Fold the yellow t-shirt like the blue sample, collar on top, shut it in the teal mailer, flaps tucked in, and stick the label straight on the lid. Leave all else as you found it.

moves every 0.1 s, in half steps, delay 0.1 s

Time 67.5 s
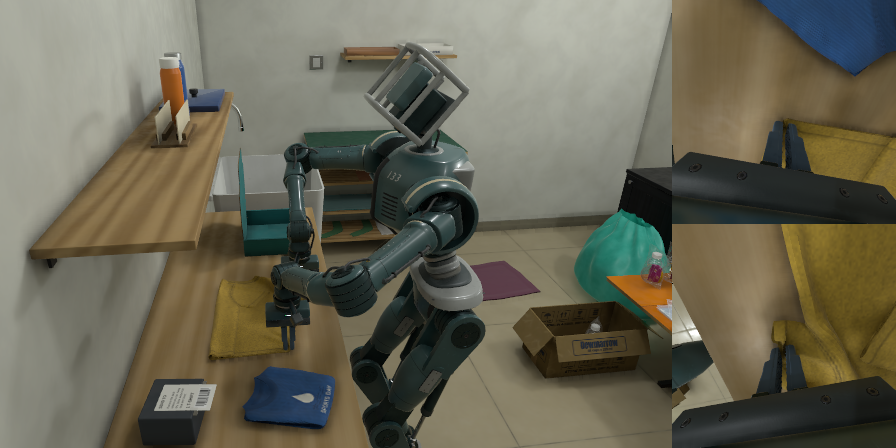C525 R475715583500600500401500487005e471626650 L470714521499600500401499486004e509634461

L494506499
L494506497
hold
hold
hold
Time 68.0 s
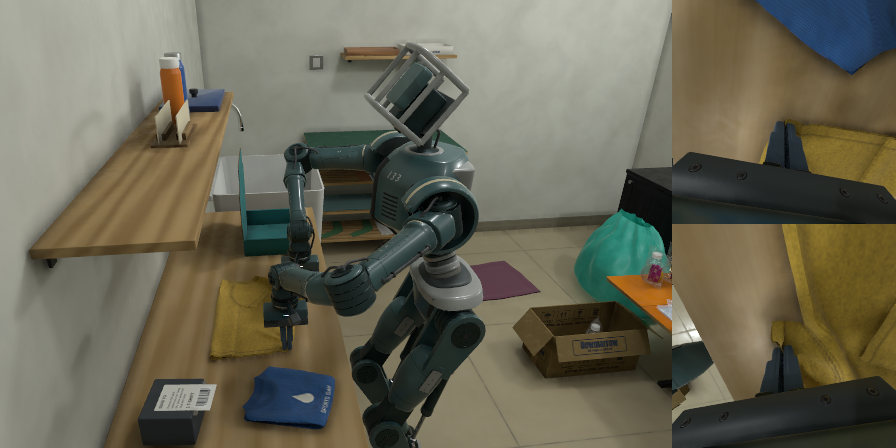C525 R475715583500600500401500487003e471626650 L469714521500600500401500487002e509634462

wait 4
R504502503 L498502498
R508496503e498488498 L500498498
R510492501e500488500 L500494500e498490498
R512486502 L502490500
R512486504 L502490500
R510486501 L502492500
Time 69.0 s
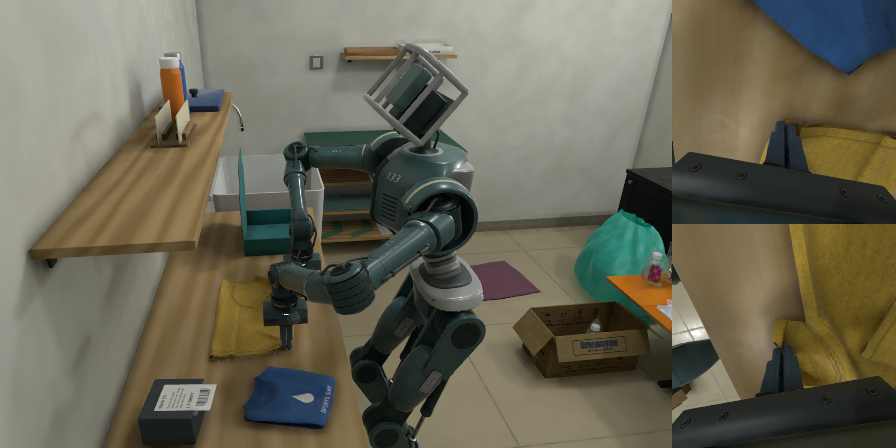C525 R477714584500600500401500487003e471625650 L469713521500600500401500487002e509633462

R508486501 L500490500
R508486503 L500492500
R506486503 L500492500
R506488501 L500492500
R506488501 L500494500
